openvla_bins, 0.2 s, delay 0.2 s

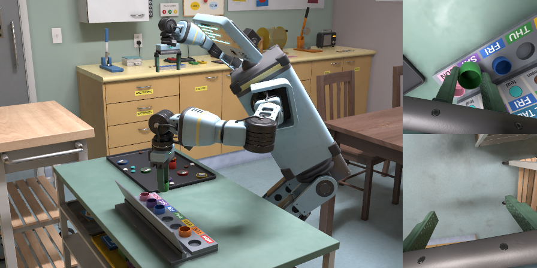R -164 -322 2298, -1 96 29, -80 17 -57, 110. L -125 161 1536, -1 96 29, -24 28 -93, 35. Base. Camera 702, 0 -96 -29

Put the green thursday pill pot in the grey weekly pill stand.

128 128 128 128 128 128 255 134 139 98 128 128 128 72 128 128 128
